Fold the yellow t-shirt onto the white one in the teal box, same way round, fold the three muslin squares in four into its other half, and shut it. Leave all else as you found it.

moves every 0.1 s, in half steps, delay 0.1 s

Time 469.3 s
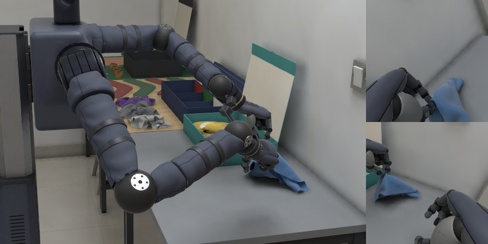C518 R554649615490583555592486537022t515521624i515573625m506543574r490540566l479539560e477631528 L566647674521598501402521494000t516459623i517444624m506455563r490457556l478458551e485579733

R477488514515504500500 L459446498500492492500e488468517
R479488514515502498500 L459446498502492492500
R481490515513502500500 L458448500502492492500
R481490515513502500500 L457450497502492492500
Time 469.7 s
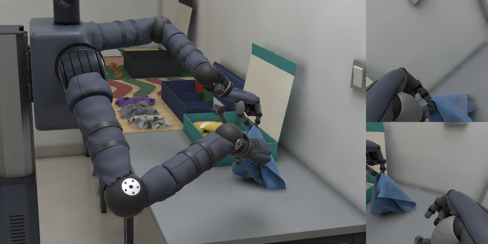C518 R550646618492577563593482533022t515521624i515573625m506543574r490540566l479539560e473633527 L557636674528596504405528489000t516459623i517444624m506455563r490457556l478458551e482573737

R480490517513502498500 L455450497501490490500
R478490516513502498500 L453452496501490490500e491472508
R480490517515504498500 L451452498503492490500
R481490515515504500500 L449454497502492492500
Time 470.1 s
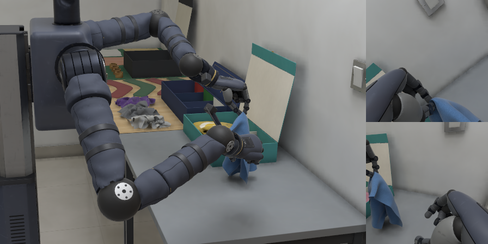C518 R545644622494570571593478529022t515521624i515573625m506543574r490540566l479539560e468636528 L548625673535594507408535483000t516459623i517444624m506455563r490457556l478458551e480568739

R482492518513502500500 L449454497502490492500
R484492518513502500500 L449458495502492492500
R485494514511502499500 L457466495502494492500e499480496
R489496509507502498500 L468476496501494496500e500478494
